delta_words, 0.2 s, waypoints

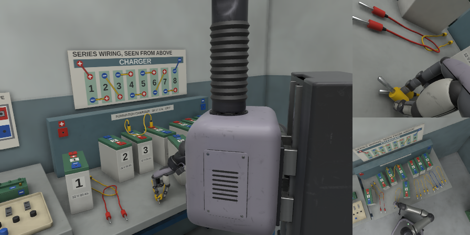R -78 476 825, -7 99 -11, -95 -4 31, 5, tips 12 25 105, 15 46 106, 6 38 53, -8 35 48. Base. Camera 503, -1 22 97, 100 4 0

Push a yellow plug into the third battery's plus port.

R left 6 down 11 near 10 tipnear 14 cw 5 tipleft 3 close 5t504514496i501487495m500500499r500501499 B500500500
